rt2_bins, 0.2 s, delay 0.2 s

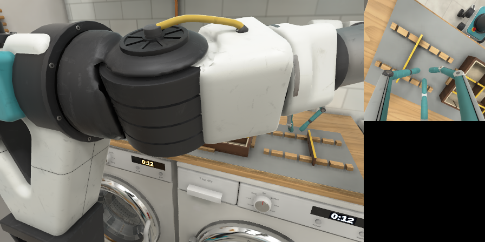R 585 -422 91, 0 3 -100, 3 100 3, 28, tips 0 -20 199, 18 10 199, -18 10 199. Base. Camera -158 -302 427, 84 33 -43, 36 -93 -2

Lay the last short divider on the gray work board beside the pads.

0 128 123 121 127 128 128 214 128 128 128 128 128 128 128 128 128 128 128 128
